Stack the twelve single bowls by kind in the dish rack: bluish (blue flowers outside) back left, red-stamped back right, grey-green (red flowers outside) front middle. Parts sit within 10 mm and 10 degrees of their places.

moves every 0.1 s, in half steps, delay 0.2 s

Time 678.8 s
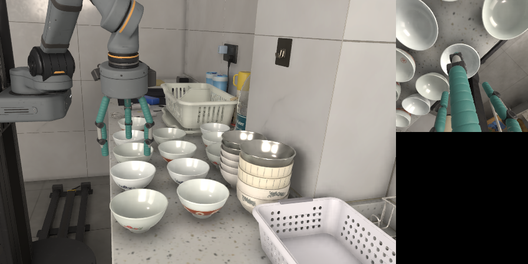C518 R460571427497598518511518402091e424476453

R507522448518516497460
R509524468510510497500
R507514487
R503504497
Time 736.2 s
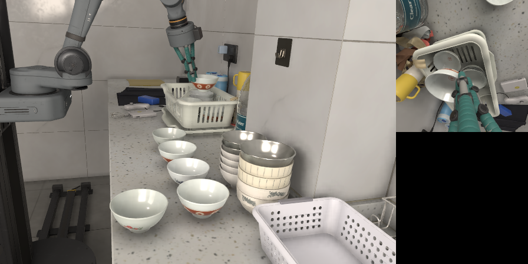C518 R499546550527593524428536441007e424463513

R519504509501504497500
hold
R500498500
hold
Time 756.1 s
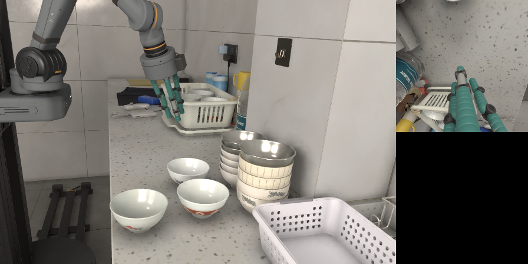C518 R485565482527593527433538436032e416465475

R486522395498534501500
R487522393498532501500
R488522395497532499500
R486520402499528498500
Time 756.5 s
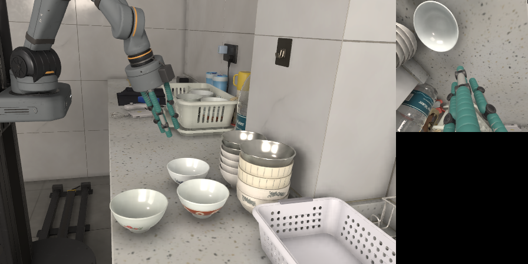C518 R482569459533593519418537456032e413467466

R488518414500524500500
R495520439498518501500
R502522466498512501500
R504514486
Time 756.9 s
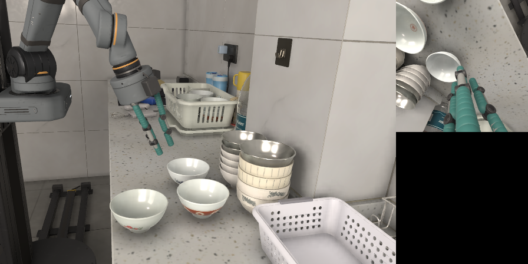C518 R479574438536593512411538474032e413470457

hold
hold
hold
R501502502
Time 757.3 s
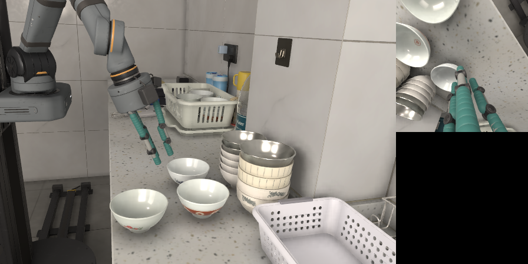C518 R479577433536593509410537478032e415472454

hold
R504510501
R511524503
R516534505
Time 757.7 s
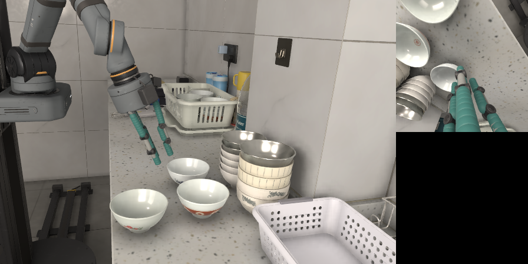C518 R479577433536593509410537478032e415472454

R516538505
R514532504499500498468
R509524503
R505514503
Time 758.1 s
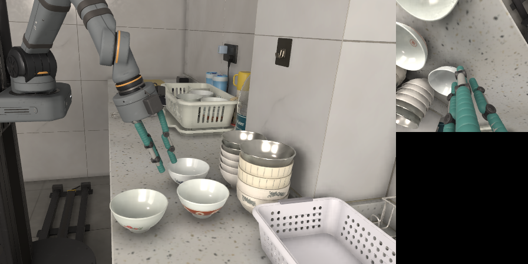C518 R482584434536593509410537478032e419475452

R503504501
hold
hold
hold
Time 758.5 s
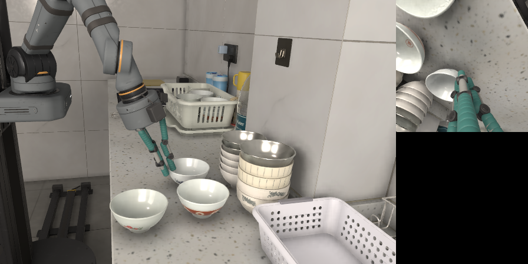C518 R483587435537593509410538478013e421477452

hold
hold
hold
hold
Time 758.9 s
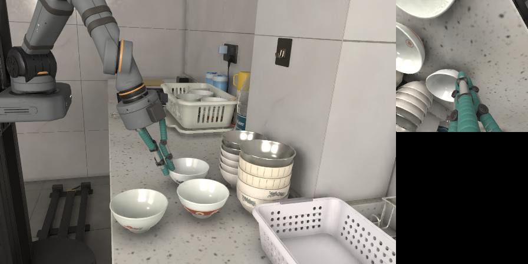C518 R483587435537593509410538478007e421477452

hold
R500498500
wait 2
R500488508
R502476518
R503462535
R501450550
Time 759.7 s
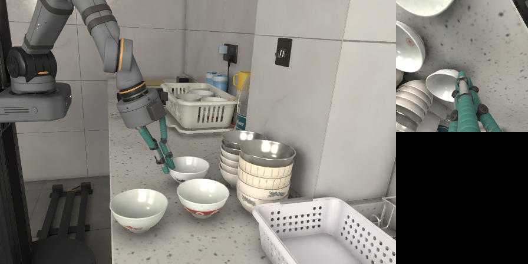C518 R483586435537593509410538478006e421476452

R503440568501502502500
R503438583e473464561
R505444595500502500500
R504454599502502499500
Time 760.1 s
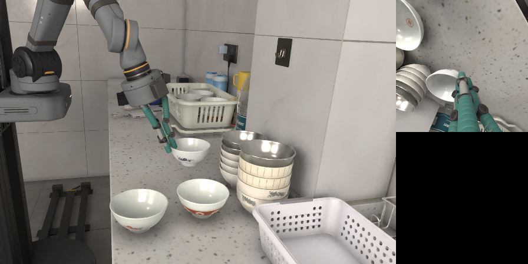C518 R484574448537593508410537479006e417469462

R508462604
R508466606503502501500
R506466607
R504464606500502500500
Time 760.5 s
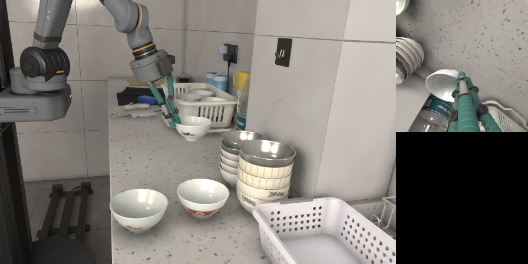C518 R485565469537593508409538480006e412463476

R505462603500502500500
R508460604502504499500
R506460605
R505460603500502500500
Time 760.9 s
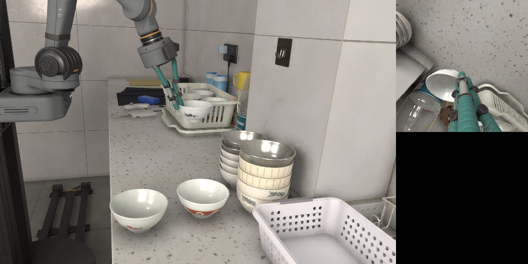C518 R486557492537593507409537482006e408460490

R505462603500502500500e495498544
R506466607500504500500e501500542
R506474607502504499500e506500546
R507480609
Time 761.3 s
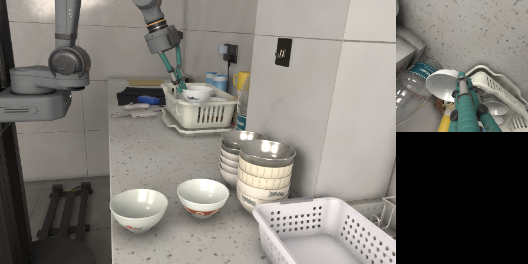C518 R487549514537593505408537484006e405459501

R507486609502502499500
R507490609502504499500
R506494611
R506496611499502498500
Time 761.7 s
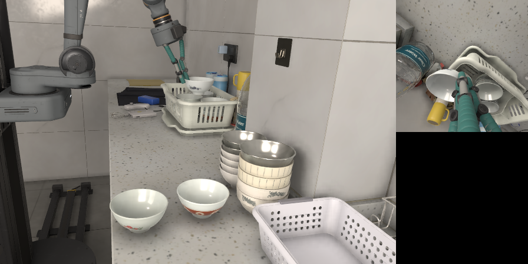C518 R489545537536593505408537487006e408459512

R505500610499502498500
R505500610501504497500
R507500609
R506500611502502499500
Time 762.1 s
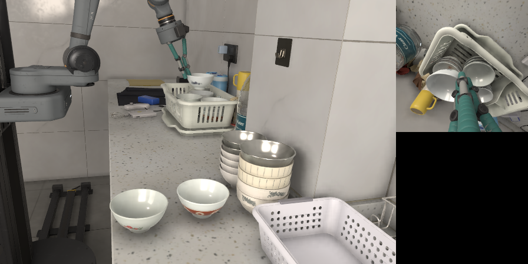C518 R490545561536593504408537489006e413460527

R507504609502502499500
R507506609501502497500
R505512601
R505514591501502497500
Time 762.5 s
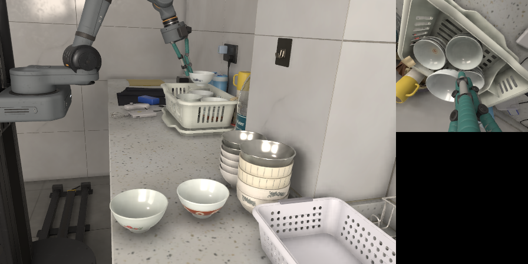C518 R491545582536593503407536491006e420463543

R505514568
R504510545
R502504520
hold
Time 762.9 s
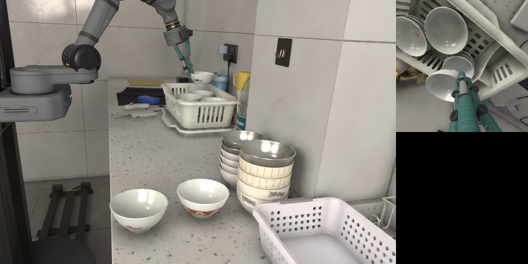C518 R492549602536593502407537493006e424469558

R500498500
hold
hold
hold
R498520501
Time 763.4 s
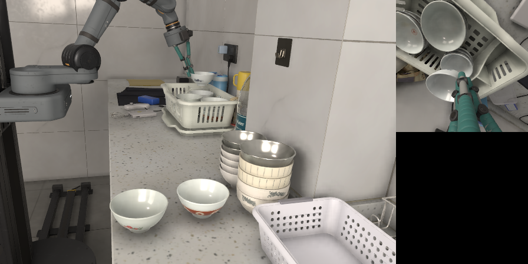C518 R492549604537593503407537493006e424469560

R498542501
R498558501
R500560500
R500550500e514512504
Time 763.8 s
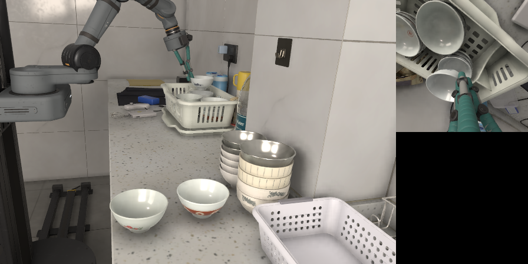C518 R492555604537593503408537493006e425470560

R500534500
R499522498
R500512500500500500515
R498506501
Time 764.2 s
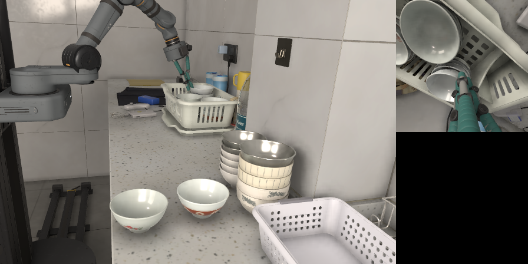C518 R492565604537593503407537493006e428472562

hold
hold
hold
hold
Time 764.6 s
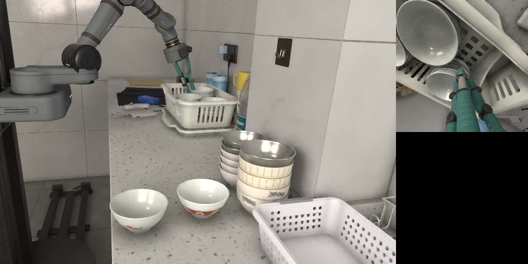C518 R492566604537593503407537493022e428473562

hold
hold
R500502500
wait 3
R493482498
R486464496
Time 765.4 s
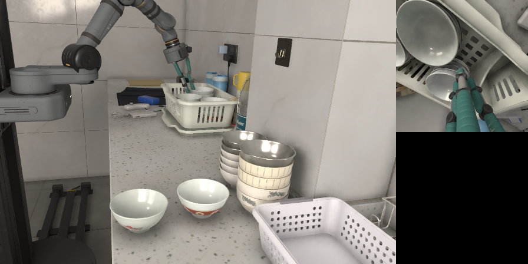C518 R492567604537593503407537493022e428473562

R479454486
R478456471500498500511
R481468441500496500500
R482480411
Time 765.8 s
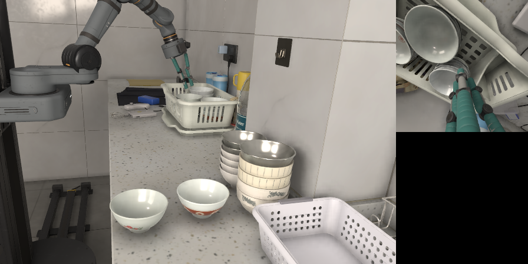C518 R489560603537593503408537493022e425470560

R483488394500496500500
R483492388
R481496386499496503500
R481500386499496503500
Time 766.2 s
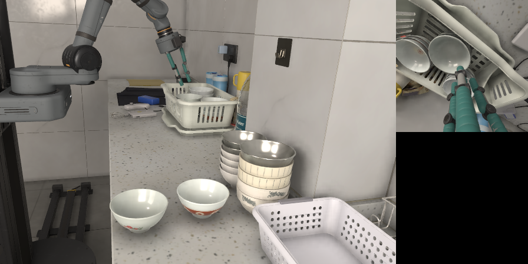C518 R486555586538592504408538490033e418463545

R482504388499496503500
R481506386499496503500
R482508388498496501500e471496421
R483510386498496501500e472498423
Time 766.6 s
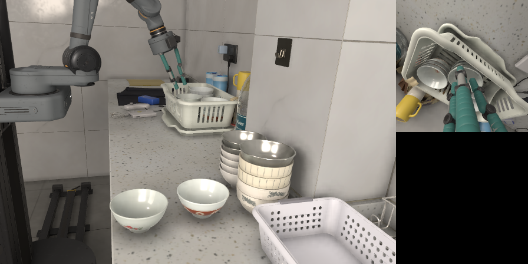C518 R482555561538592506408538487033e410460527

R483512386499494503500
R484512388501494502500
R484512388
R483514386498496501500
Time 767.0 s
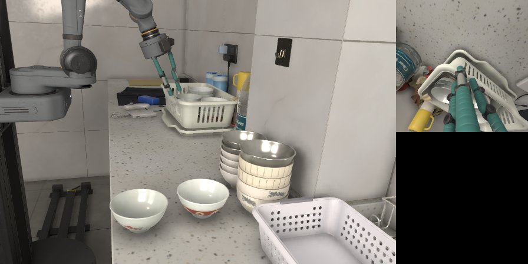C518 R478557537537593507409538483033e404459510

R484514388498494501500
R484514390501494502500
R484514388501494502500
R485514385
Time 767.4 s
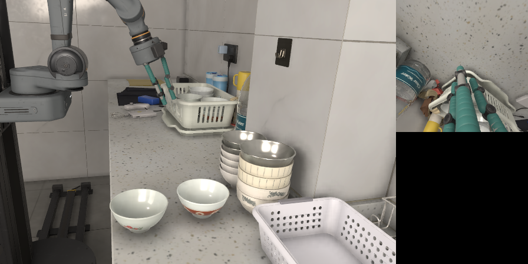C518 R474559513537592508410538480033e398459497

R485514387498496501500
R484512388497494499500
R484512388499494498500
R483512386500494500500
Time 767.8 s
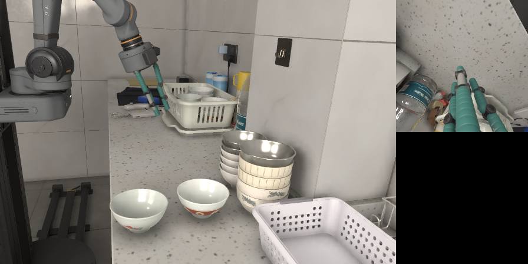C518 R471563489536593510410537477033e397459485

R483512386498494501500
R484512388498494501500
R483514386
R483514386499496498500
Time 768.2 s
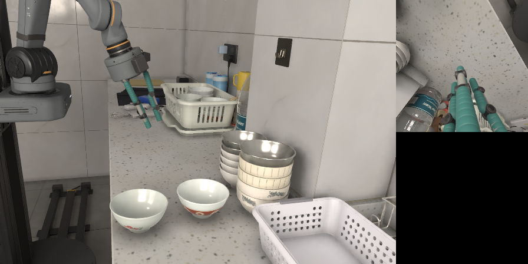C518 R468565465536593512411537473033e397461473

R483514386497494499500
R484514388497494499500
R484514390498496501500
R484514388498496501500
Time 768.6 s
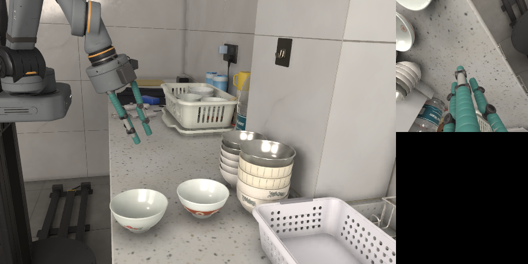C518 R464568443535593513412538470033e399465459

R485514387497496499500
R485514387499496498500
R483512386e497554425
R484510388498498501500
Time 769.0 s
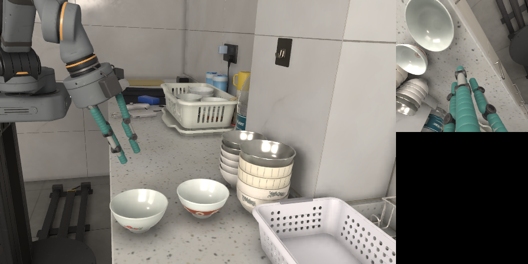C518 R461571419535593514414537466033e401473444

R483510394497496499500
R489512405497496499500
R495516430
R501516458
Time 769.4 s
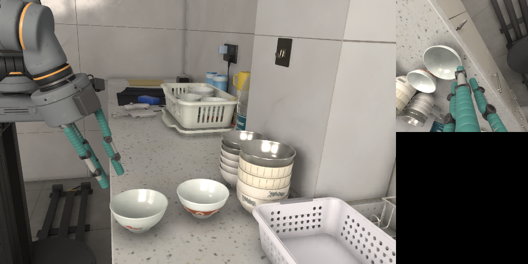C518 R457574392534593516415538464033e401486428

R505510482
hold
hold
hold
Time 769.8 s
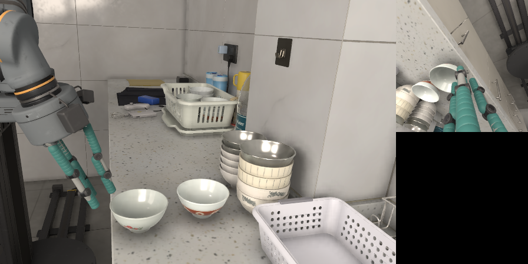C518 R456577382534593516415538463033e403495420

R508516504
R515532508
R520538510500498500500
R518534509500498500468
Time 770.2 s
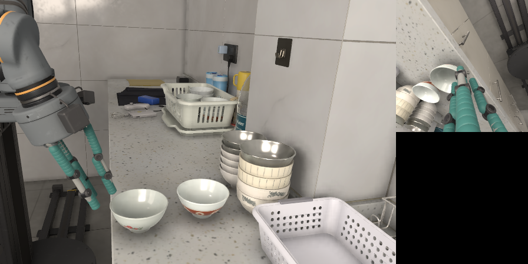C518 R456577382534593515415538463033e403495421

R511526507
R508518504
R504508501
hold
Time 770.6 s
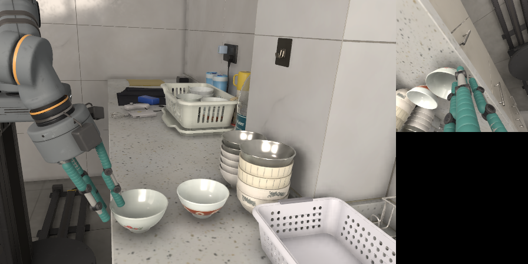C518 R460585384534593516415538462028e406498420

hold
hold
hold
R500500500
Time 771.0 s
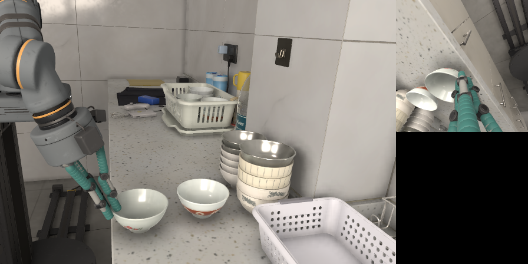C518 R461586384534593516415538462009e406498420

hold
hold
R500490508
R502478520
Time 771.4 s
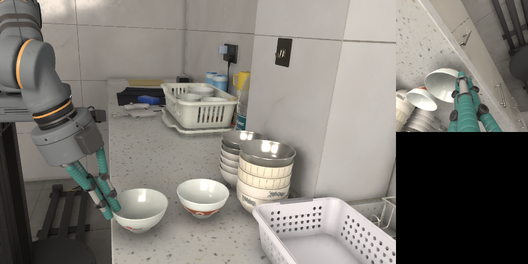C518 R461586384534593516415538462008e406498420

R504462534
R507452548
R511444568500494500500
R514442586502486499500
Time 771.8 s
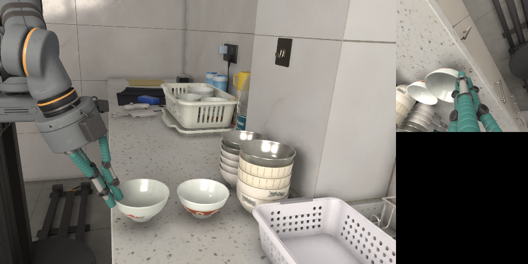C518 R461581389534593515415537462008e406493424

R517448595502484499500e495452552
R521458600503482501500e498460553
R520468605503480501500
R522474609502478499500
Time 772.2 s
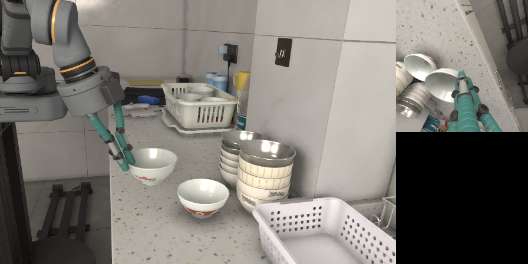C518 R465570407533593517419537455008e404481435

R522478609502478499500
R521478607503478501500
R521476607503476501500
R521474607502476499500
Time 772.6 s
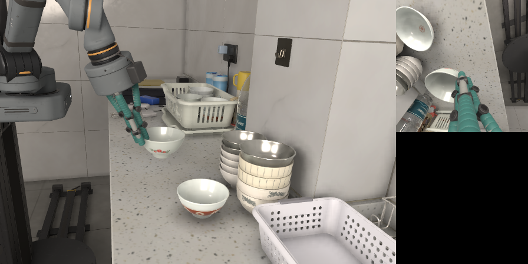C518 R469564430530593522427537443008e405473447

R521474607502478499500
R520472605502478499500
R520472605502476499500
R521472607502476499500
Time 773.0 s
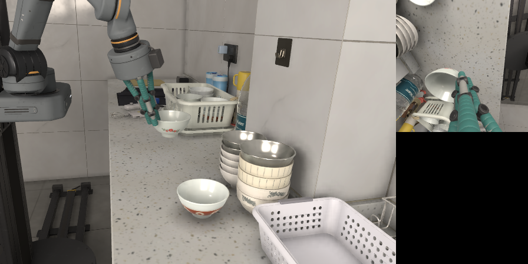C518 R473559453525593527437537431008e406468458

R520472605502476499500
R519472605502476499500e515498535
R520474605502476499500
R519476607502476499500
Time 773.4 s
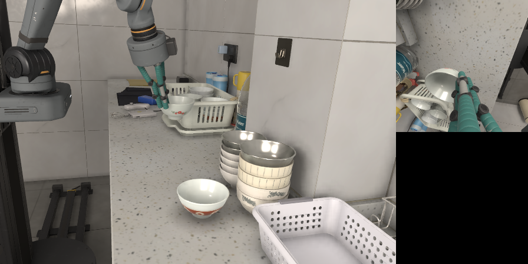C518 R478553476520593531451537421008e409465468

R521476607502476499500
R520478605502476499500
R520480605502476499500
R520484605502476499500
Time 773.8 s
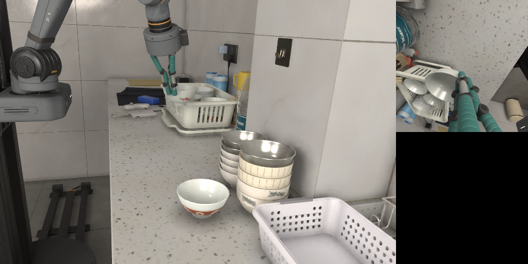C518 R481549496515593534464537414008e413465477

R522488609502476499500
R522490609502478499500
R519494607502480499500
R519498607502480499500
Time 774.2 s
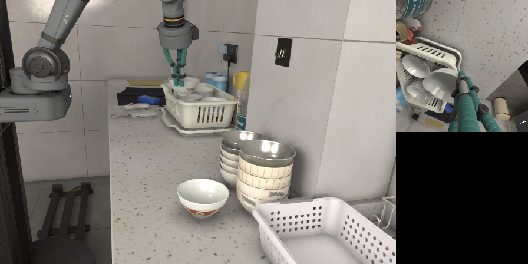C518 R486545521507593536482537409008e422466487

R521502607502480499500
R522508604501480497500
R520514596501482497500
R517516587501486497500e537528549
